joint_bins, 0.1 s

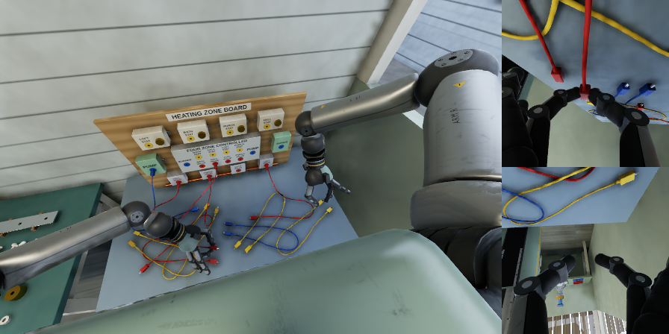R joints 105 43 -137 107 -79 26 -132, 330 -346 187, -57 -14 -81, 12 -99 8, 25, tips 0 -22 145, 23 102 129, 0 20 146, -23 100 131. L joints 46 51 -86 110 -54 -2 -67, 303 102 46, -26 -52 -81, 91 -40 -3, 6, tips 0 12 143, 23 -82 143, 0 -12 146, -23 -85 142. Torso joints 855. Base. Camera 127 -18 773, 58 -15 -80, -24 -97 0

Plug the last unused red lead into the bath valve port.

128 128 128 128 128 128 128 50 128 128 128 128 128 128 128 128 128 128 128 128 124 130 135 135 136 120 153 0 128 128 128 128 128 128 128 128 128 128 131 130 128 128 128 128
